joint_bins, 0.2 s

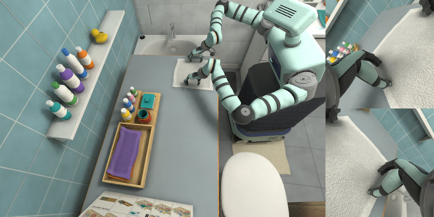R joints 103 66 -72 120 91 -106 124, 582 -154 820, 0 0 -100, 98 -21 0, 54, tips 13 6 104, 18 73 105, 3 73 105. L joints 98 46 -60 102 84 -99 93, 624 35 821, 0 0 -100, -98 22 0, 55, tips 13 -5 105, 18 -73 105, 4 -72 106. Torso joints 78. Base. Camera 730 694 1693, 8 -49 -86, -99 3 -11

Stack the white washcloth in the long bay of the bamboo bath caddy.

128 127 128 127 128 128 128 172 128 128 128 128 128 128 128 128 128 128 128 128 128 128 128 128 173 128 128 128 128 128 128 128 128 128 128 128 128 128
